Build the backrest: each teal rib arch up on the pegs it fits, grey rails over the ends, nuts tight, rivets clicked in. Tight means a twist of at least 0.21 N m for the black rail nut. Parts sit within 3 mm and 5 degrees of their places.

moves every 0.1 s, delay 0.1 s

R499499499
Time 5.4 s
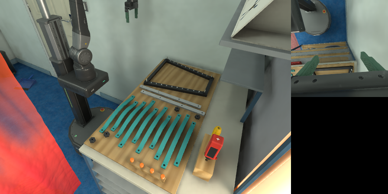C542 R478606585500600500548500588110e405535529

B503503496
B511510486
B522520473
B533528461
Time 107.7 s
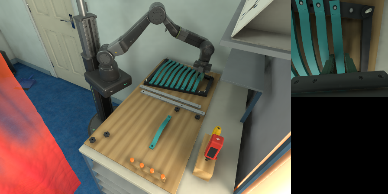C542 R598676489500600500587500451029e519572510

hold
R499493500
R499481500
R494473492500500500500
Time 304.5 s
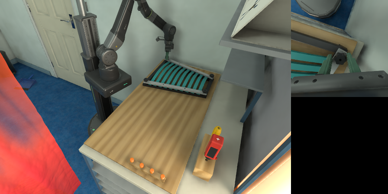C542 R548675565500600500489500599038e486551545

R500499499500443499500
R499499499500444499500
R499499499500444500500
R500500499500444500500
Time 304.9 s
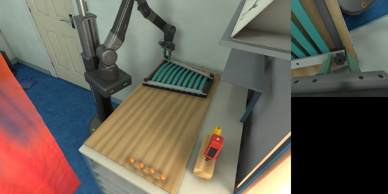C542 R548675565500600500419500558038e485550545

R500500500500444500500
R499500500500443500500
R499499499500443499500
R499499499500444499500
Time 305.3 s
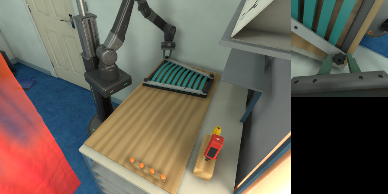C542 R548675565500600501402500478038e486551545

R499499499499444499500
R500500500499444500500
R499500499500444500500
R499499499500444500500
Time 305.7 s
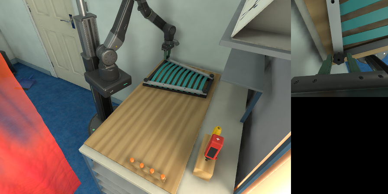C542 R548675565500600500450500413038e486551545

R499499499500443500500
R500499500500447500462
R500500499500467500500
hold
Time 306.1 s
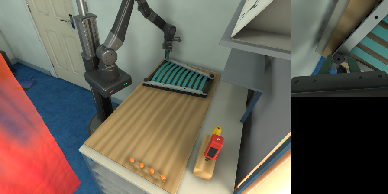C542 R549675565500600500518500402038e486551545

R499499499500498500500
hold
hold
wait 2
R499499498500524500500
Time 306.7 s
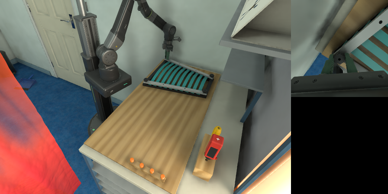C542 R548675565500600500520500402028e486551545

R499499498500547500500
R499499498500557500500
R499499497500558500500
R499499497500557500500
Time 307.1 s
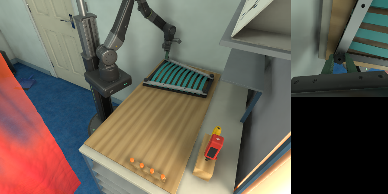C542 R548675565500600500457500410028e486551545

R499499497500557500500
R499499497500558500500
R499499497500558500500
R499499497501558500500
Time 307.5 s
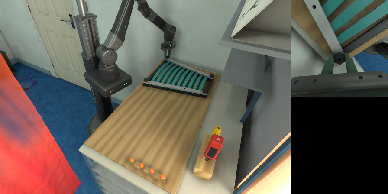C542 R549675565500600500404501471028e486551545

R499499497501558500500
R498499497500558500500
R498499497500557500500
R498499497501557501500
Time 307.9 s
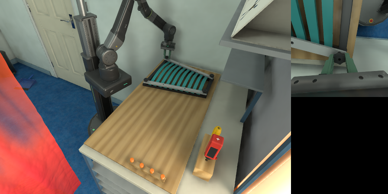C542 R549675565501600500415501552028e485551545

R498499497501558501500
R498499497501558501500
R498499497501558501500
R498499497501558501500
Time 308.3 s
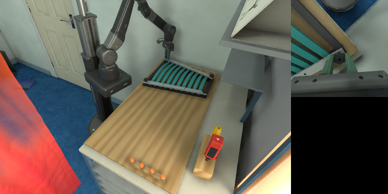C542 R549675565501600500482500598028e486551545

R498499497501558501500
R498499498501558500500
R498499498501554500515
R498499498501534500510
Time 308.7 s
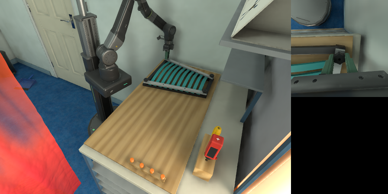C542 R549675565501600500561500579028e486551545

R498498498501513500500
hold
hold
hold
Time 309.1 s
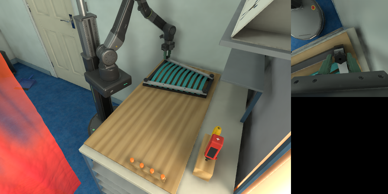C542 R548675565500600500575500566038e485550545

hold
hold
hold
R499500499500477500500
R499500499500454500500
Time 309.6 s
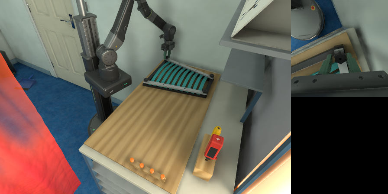C542 R548675565500600500573499568038e485551545

R499500499500445500500
R500499500500444500500
R500499500500443499500
R499499499500443499500
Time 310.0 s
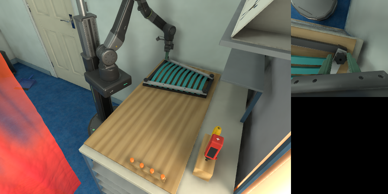C542 R549675565500600501501499600038e486551545

R499499499500444500500
R500500499499444500500
R500500499499444499500
R499499500500443500500
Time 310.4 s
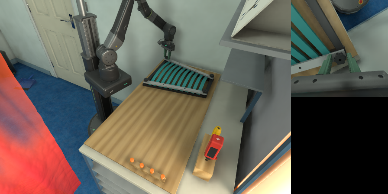C542 R549675565500600500426500567038e486551545

R499499500500443500500
R499500499500444500500
R499500499500444499500
R499499499500444499500
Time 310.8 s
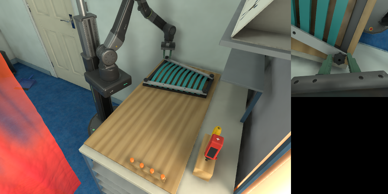C542 R548675565500600500401500490038e486551545

R499499499500444500500
R500499499500444500500
R500500499500443499500
R499499500500443499500
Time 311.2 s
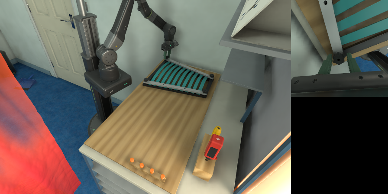C542 R549675565500600501441501419038e486551545

R499499500499444500500
R500499499500448500462
R499500499500467500500
R499500499500488499500
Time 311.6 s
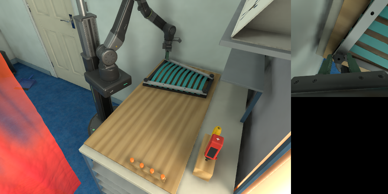C542 R549675565500600501514501401034e486551545

R499500498500498500500
hold
hold
R499500498500524500500
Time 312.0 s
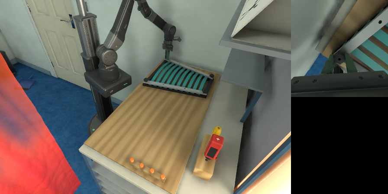C542 R549675565500600501519501402028e486551545

R499500498500547500500
R499500498500556500500
R499500498500557500500
R499500498500558500500
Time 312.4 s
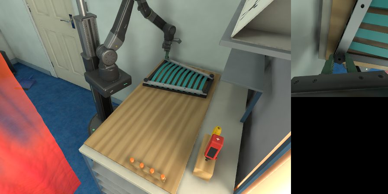C542 R549675565501600500457500410028e485551545

R499499497501558500500
R499499497501558500500
R499499497501558500500
R499499497500558500500
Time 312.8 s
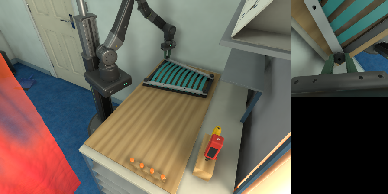C542 R549675565501600500404501472028e485551545

R499499497500558500500
R499499497501558500500
R498499497501558500500
R498499497501558501500
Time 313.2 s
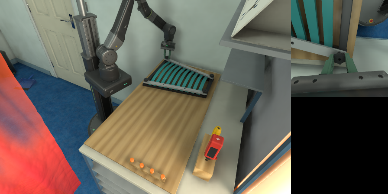C542 R549675565501600500415501552028e485551545

R498499497501558501500
R498499497501558501500
R498499498501557501500
R498499498501557501500
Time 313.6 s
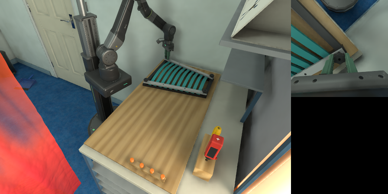C542 R549675565501600500482500598028e485551545

R498499498501558501500
R498499498501558501500
R498499498501554500515
R498499498501535500510
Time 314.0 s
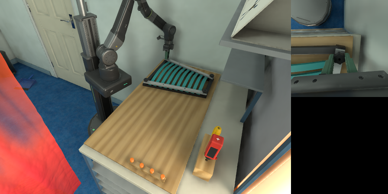C542 R549675565500600499560500580028e486551546

hold
R498499498501503500500
hold
hold
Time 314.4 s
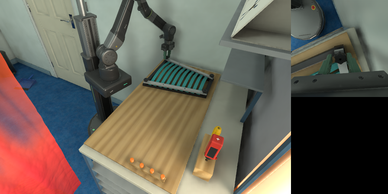C542 R548675565500600500575500566038e485551545

hold
hold
R500499499500477500500
R500499499500454500500
R499500499500445500500
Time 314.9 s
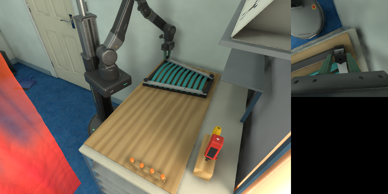C542 R548675565500600500559500581038e486551545

R499500499500444500500
R499499499500443499500
R500499500500443499500
R499499500500444500500
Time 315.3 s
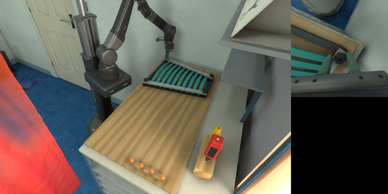C542 R548675565501600501479500598038e485550545

R500500500499444500500
R500500499500444500500
R499499499500443500500
R499499499500443499500
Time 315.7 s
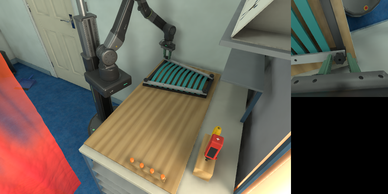C542 R549675565500600501414500551038e486551545

R499499499500444499500
R499500499500444500500
R500500499500444500500
R500500499500444499500
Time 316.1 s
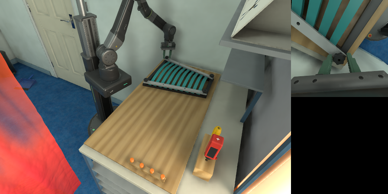C542 R548675565500600501405500469038e486551545

R499499499500444499500
R499499500499443499500
R499499500499443500500
R499499500500444500500
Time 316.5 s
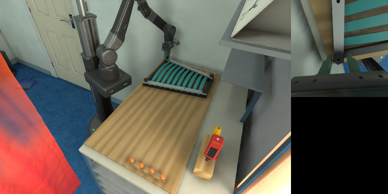C542 R548675565501600500459500409038e486551545

R500499499500448500462
R500500499500467500500
R499500499500488500500
hold
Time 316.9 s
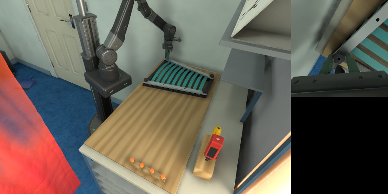C542 R549675565500600500519500402028e486551545

R499500498500500500500
hold
hold
R499500498500524500500
R499500498501547500500
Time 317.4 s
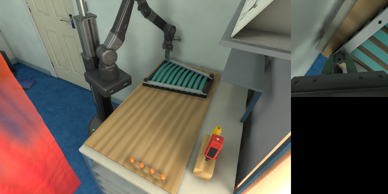C542 R549675565500600500516500401028e486551545

R499500498501557500500
R499500498501557500500
R499500498501557500500
R499500498501558500500
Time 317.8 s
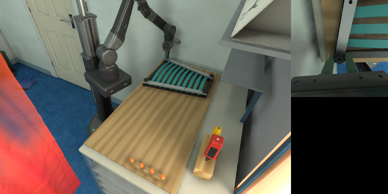C542 R549675565500600500439500420028e486551545

R499500498501558500500
R499500498501558500500
R499500497501558500500
R499500497500558500500
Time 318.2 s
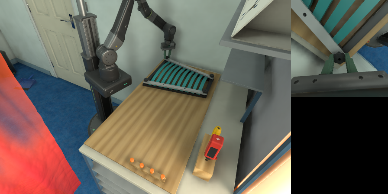C542 R549675565500600500400500492028e486551545

R499499497500558500500
R499499498500558500500
R499499498501557500500
R498499498501557500500
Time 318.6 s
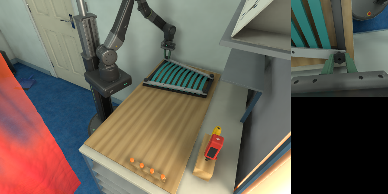C542 R549675565501600500428500569028e485551545

R498499497501558501500
R498499497501558501500
R498499498501558501500
R498499498501558500500
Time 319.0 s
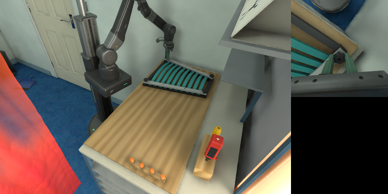C542 R549675565501600500502500600028e485551545

R498499498501557500500
R499499498501554500515
R499499498501535500510
hold
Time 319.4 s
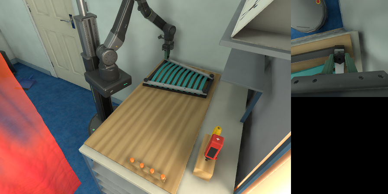C542 R549675565500600500572500570028e486551545

R499499498501503500500
hold
hold
hold
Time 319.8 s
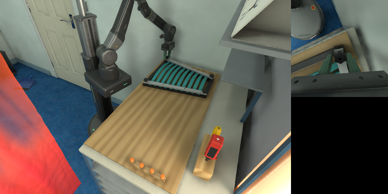C542 R548675565500600500575500566038e486551545

hold
R499500499500477500500
R499500499500454500500
R499499499500444500500
R499499499500444499500
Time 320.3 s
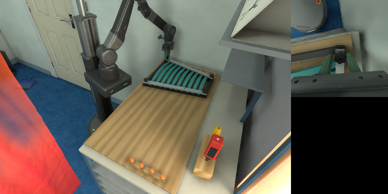C542 R548675565500600500541500591038e486551545

R499499499500444499500
R499500500500443500500
R500500500500443500500
R500499499500444500500
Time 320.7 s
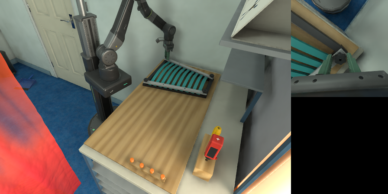C542 R548675565500600501459499591038e486551545

R500499499499444499500
R499499499499444499500
R499500500500444500500
R499499499500444500500
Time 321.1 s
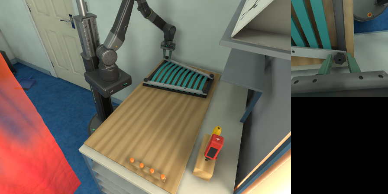C542 R548675565500600500405500531038e486551545

R500499499500443500500
R499499499500443500500
R499500499500444499500
R499500499500444499500
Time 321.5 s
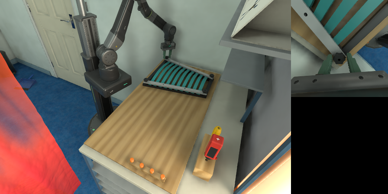C542 R548675565500600500414500450038e486551545

R499499500500444500500
R500499500500444500500
R500500499500443499500
R499500499500447499462
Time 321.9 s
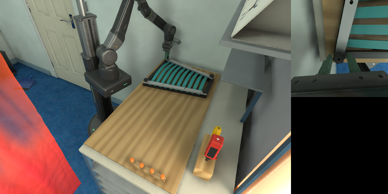C542 R548675565500600501479501402038e486551545

R499499499500467500500
R500499500500488500500
hold
hold
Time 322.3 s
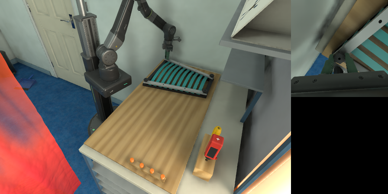C542 R548675565500600501520501402028e486551545

hold
R500499498500524500500
R500499498500547500500
R500499498500556500500
R500499498500557500500
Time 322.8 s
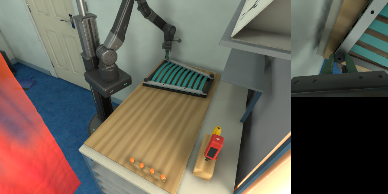C542 R548675565501600501477501403028e485551545

R500499498500558500500
R500499497500558501500
R499499497500558501500
R499499497500558501500
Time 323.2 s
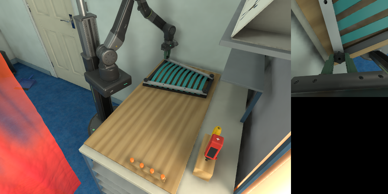C542 R548675565501600500412501452028e485551545

R499499497501558501500
R499499497501558501500
R499499497500558501500
R498499497500557501500
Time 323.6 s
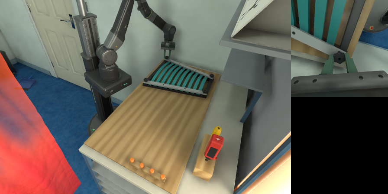C542 R549675565501600500406501534028e485551545

R498499497501557501500
R498499497501558501500
R498499497501558501500
R498499497501558501500
